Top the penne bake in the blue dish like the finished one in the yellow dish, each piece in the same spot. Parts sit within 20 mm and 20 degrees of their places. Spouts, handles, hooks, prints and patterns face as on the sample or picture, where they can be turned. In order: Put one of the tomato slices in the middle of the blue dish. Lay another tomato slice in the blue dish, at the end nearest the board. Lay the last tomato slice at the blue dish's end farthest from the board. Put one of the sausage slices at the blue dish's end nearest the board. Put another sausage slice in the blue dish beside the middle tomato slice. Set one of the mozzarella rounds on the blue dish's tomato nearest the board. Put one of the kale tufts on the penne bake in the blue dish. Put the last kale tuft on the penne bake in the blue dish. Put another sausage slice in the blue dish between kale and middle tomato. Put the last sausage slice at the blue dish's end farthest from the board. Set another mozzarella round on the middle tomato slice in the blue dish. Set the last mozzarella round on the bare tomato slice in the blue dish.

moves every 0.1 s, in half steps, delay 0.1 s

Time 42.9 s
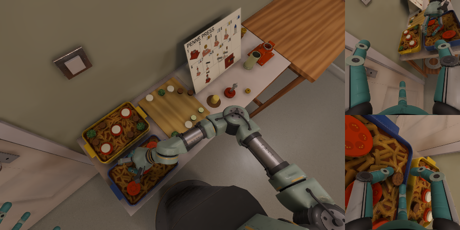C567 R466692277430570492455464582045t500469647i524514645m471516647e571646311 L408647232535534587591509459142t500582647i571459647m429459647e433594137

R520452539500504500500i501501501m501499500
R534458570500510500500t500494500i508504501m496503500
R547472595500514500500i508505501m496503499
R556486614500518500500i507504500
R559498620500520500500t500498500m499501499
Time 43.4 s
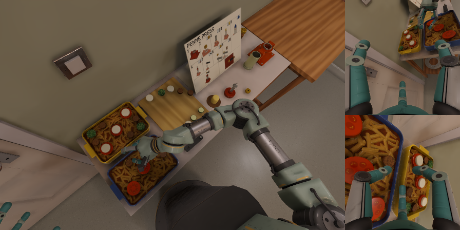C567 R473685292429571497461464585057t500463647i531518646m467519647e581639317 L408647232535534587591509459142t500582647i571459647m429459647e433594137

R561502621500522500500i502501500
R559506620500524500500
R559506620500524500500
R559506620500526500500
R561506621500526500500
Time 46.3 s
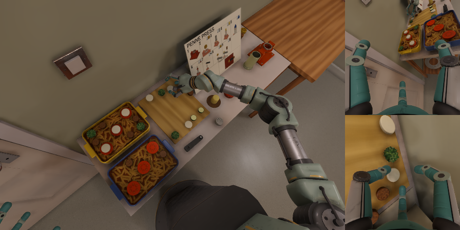C567 R513693378438570534511464593059t500463647i532519646m467519646e609639320 L408647232535534587591509459142t500582647i571459647m429459647e433595137

R488528509
R486536508498500499500
R493528505t500505500i497498500m503498500
R497518501i491495500m509495500
R503510499t500506500
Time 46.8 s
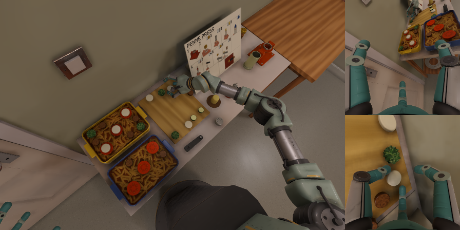C567 R511699380438571534510465593056t500465647i531518646m469518646e604643319 L408647232535534587591509459142t500582647i571459647m429459647e433595137

Rt500506500i496498500m504498500
Rt500501500
Rt500501499i499499499m501498499
Rt500502499i497498499m504496499
R501492498
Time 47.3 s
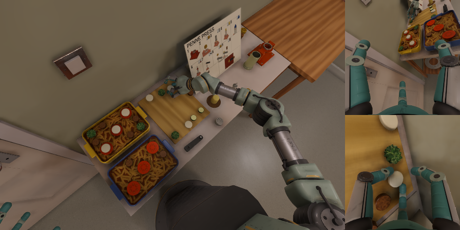C567 R511700380438571534511465593044t500469646i525515646m474516646e604643319 L408647232535534587591509459142t500582647i571459647m429459647e433595137

R503480499t500503500
R503460499m502497499
R503446499
R502454497
hold
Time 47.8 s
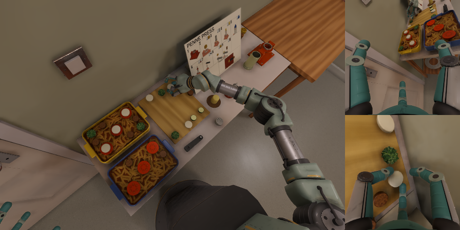C567 R511693380438571534511465593041t500470647i523513646m475515646e605639320 L408647232535534587591509459142t500582647i571459647m429459647e433595137

hold
R503496499
hold
R502494497
R497484480500498500500
R493474459500494500500
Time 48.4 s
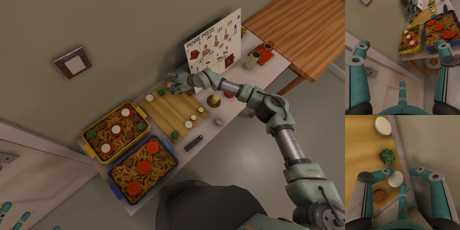C567 R511692380438571534510465593041t500470647i523513646m475515646e606638320 L408647232535534587591509459142t500582647i571459647m429459647e433595137

R485470428500488500500
R480472400500482500500
R476476379501476498500
R472480370499472497500e512498500
R473482368499470497500
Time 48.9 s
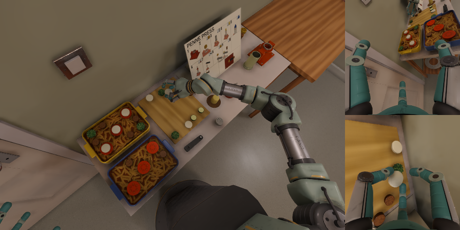C567 R507687361435571527499464593041t500470647i522513646m475515646e611635321 L408647232535534587591510459142t500582647i571459647m429459647e433595137

R471484367498468499500
R470484369498466499500
R470484369498466499500
R470484369498466499500
R471486367498468499500
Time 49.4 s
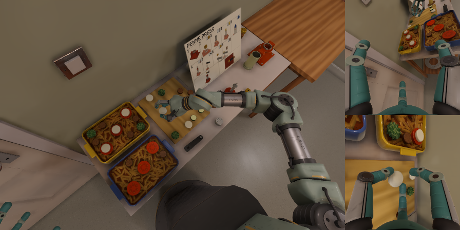C567 R498684330432572509474465590041t500470647i522513646m475515646e609635321 L408647232535534587591509459142t500582647i571459647m429459647e433595137

R471488367500470500500
R471490367501472498500
R474496378499476497500
R476502391498480499500
R482514417498484499500
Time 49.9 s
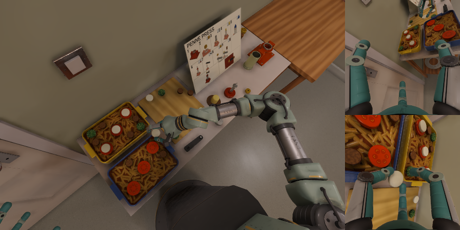C567 R492683304432573496458465584041t500470647i522513646m475515646e600635321 L408647232535534587591509459142t500582647i571459647m429459647e433595137

R489524441
R495528468500494500500
R501528487
R502520497
R503514499t500502499m502498499
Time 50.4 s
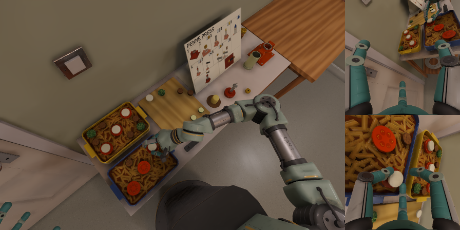C567 R490688294433573492453466581041t500470647i522513646m475515646e597639320 L408647232535534587591509459142t500582647i571459647m429459647e433595137

R503504499t500501500m501499500
R503498499t500499500i501500500m499500500
Rt500498500i502501500m498501500
Rt500496500i504502500m497502500
Rt500495500i504503500m496502500
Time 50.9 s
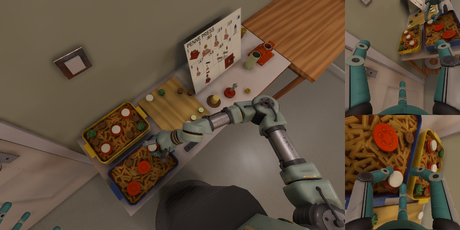C567 R490689294433573491453466581044t500468647i524514646m473516647e597640319 L408647232535534587591509459142t500582647i571459647m429459647e433595137

Rt500497500i505503501
Ri504503501
Ri504502501m499500500
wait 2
R502496501
hold
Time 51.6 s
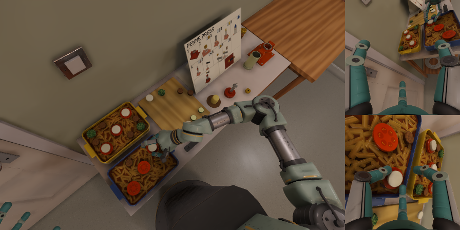C567 R490689294433573492453466581054t500464647i530517647m470518647e597640319 L408647232535534587591509459142t500582647i571459647m429459647e433595137

hold
R503498499
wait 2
R503484499
R503470502500502500500
R505456524500506500500
R508458551499514497500t500499500i501501500m498500500
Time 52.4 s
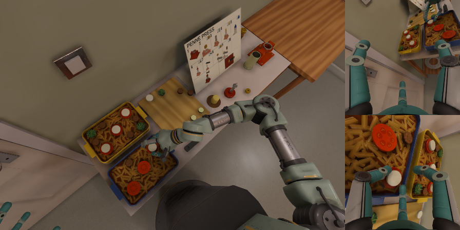C567 R490686295433573492453466582055t500464647i530518647m470518647e597637320 L408647232535534587591509459142t500582647i571459647m429459647e433595137

R513470583498522495500
R517488606498530492500i501501500
R518502615496536491500
R517510617497538489500
R518514615497540489500
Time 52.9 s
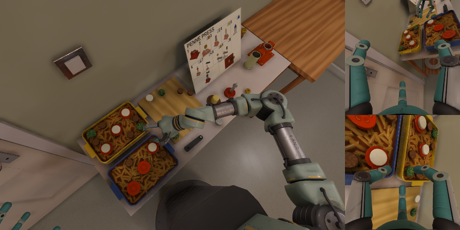C567 R492683315436577503468470590057t500464647i531518647m468518647e600633321 L408647232535534587591509459142t500582647i571459647m429459647e433595137

R517514613499542490500
R516514610499542490500
R516514610497542489500
R515514612497542489500
R516514614497542489500
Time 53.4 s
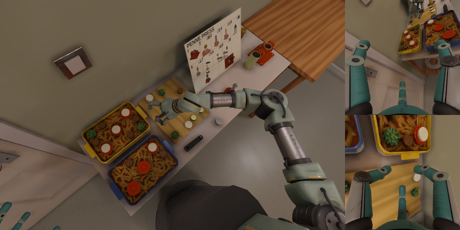C567 R496687340446582519495474596057t500464647i531518647m468518647e597631321 L408647232535534587591509459142t500582647i571459647m429459647e433595137

R515516616500540488500
R515518616499536490500
R515520605499530493500
R514520586498524495500
R510520560500516496500
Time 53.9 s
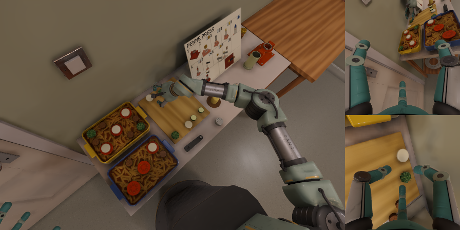C567 R500692367460586531520475595057t500464647i531518647m468518647e588631320 L408647232535534587591509460142t500582647i571459647m429459647e433594137

R508518539
R505512519
R505504507
hold
hold
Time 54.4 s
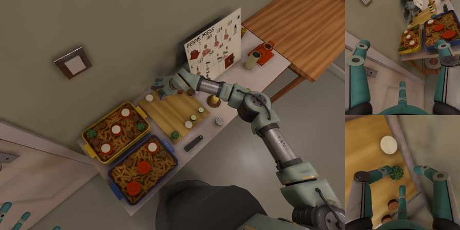C567 R501695372462587533523475594057t500464647i531518647m468518647e584633319 L408647232535534587591509459142t500582647i571459647m429459647e433594137

hold
R495514504500502500500
R488528509
R488536509
R493530505t500505500i496498500m504498500
R500520500t500506500i496497500m505498500
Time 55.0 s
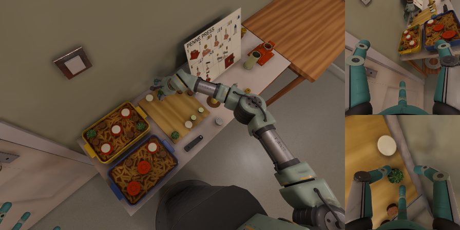C567 R499699374463587533524475594057t500464647i531518647m468518647e579636317 L408647232535534587591509459142t500582647i571459647m429459647e433594137

R503508499t500506500i496497500m505498500
R504506500t500505500i496497500m505497500
Rt500501500i498499500m502499500
Rt500501500
Rm501499500
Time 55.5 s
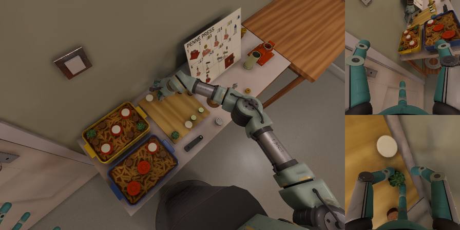C567 R498701374462587533524475594044t500471646i526515647m474516647e579637316 L408647232535534587591510459142t500582647i571459647m429459647e433595137

Rt500501500i499499500
hold
hold
R504502500
R504494500
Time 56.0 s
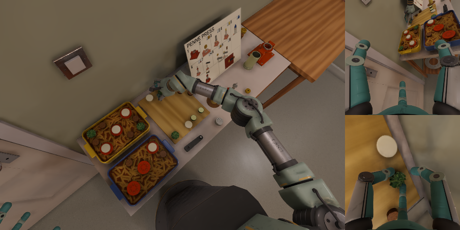C567 R498701374462587533524475594042t500472646i525514647m475515647e579637316 L408647232535534587591509459142t500582647i571459647m429459647e433595137

R504484500t500501500i499500499m501499499
R504464500
R503446499
R504452497
Rm500499500
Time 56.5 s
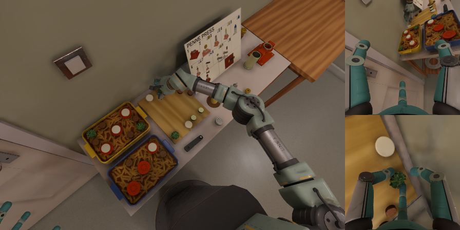C567 R498694374463587533524475594040t500473646i524514646m476515646e580632318 L408647232535534587591510459142t500582647i571459647m429459647e433594137

hold
hold
hold
hold
hold
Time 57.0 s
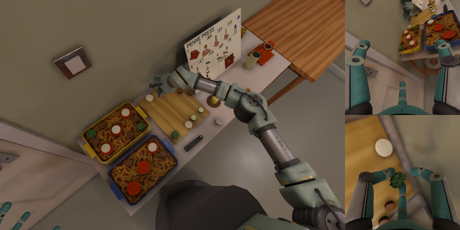C567 R498694374463587533524475594040t500473646i524514646m475514646e580632318 L408647232535534587591509459142t500582647i571459647m429459647e433594137

Re492490498
Re486478501
hold
hold
hold
hold
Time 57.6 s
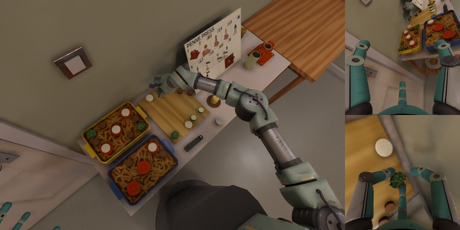C567 R498694374463587533524475594040t500473646i524514646m475514646e580629318 L408647232535534587591509459142t500582647i571459647m429459647e433595137

hold
R505486480500502500500e505484503
R507476458500504500500
R511470426500508500500
R516474401498512499500
R518480382497516501500
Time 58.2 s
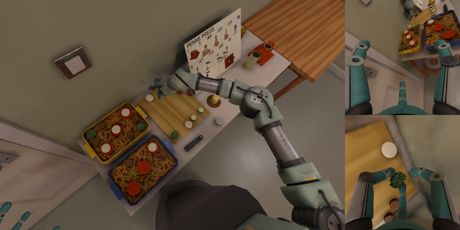C567 R499690366464587534527475593040t500473646i524514646m475514646e586623320 L408647232535534587591509459142t500582647i571459647m429459647e433594137

R518484373497520501500
R516488369498522499500
R517490367498524499500
R516490369498524499500
R519492368498524499500
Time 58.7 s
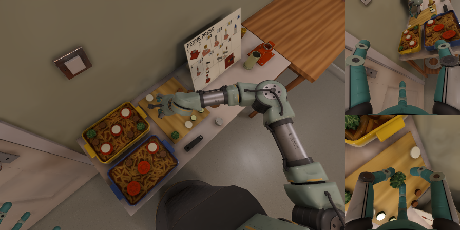C567 R502688339469587539541475588040t500473646i524514646m475514646e588616321 L408647232535534587591509459142t500582647i571459647m429459647e433595137

R518490370498524499500
R518490370498524499500
R516490369498524499500
R516490369498522499500
R516492369498522499500
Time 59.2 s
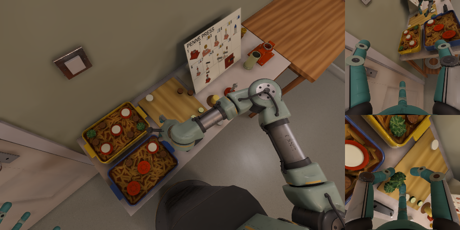C567 R506686308478588543557476579040t500473646i524514646m475514646e576612317 L408647232535534587591509459142t500582647i571459647m429459647e433595137

R517496372498520499500
R516500381498518499500e417492460
R516508394498514499500e420494458
R513518420498510499500
R510526446
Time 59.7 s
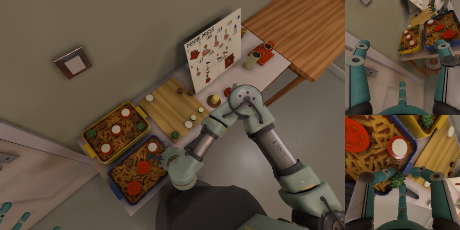C567 R508687285483588544566476571040t500473646i524514646m475514646e558610309 L408647232535534587591509459142t500582647i571459647m429459647e433594137

R507530472
R504528489e482514488
R502522497e487502490
R503514499e491496492
Rt500499500i501501500m499500500e494496494
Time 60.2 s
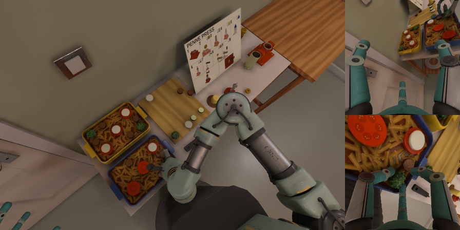C567 R509693280484588544567476571040t500473646i524514646m475514646e554612306 L408647232535534587591509459142t500582647i571459647m429459647e433594137

R503498499t500496501i504502501m497502501
Rt500493501i505503501m495503501
Rt500493500
Rt500494500
Rt500495500i502501500
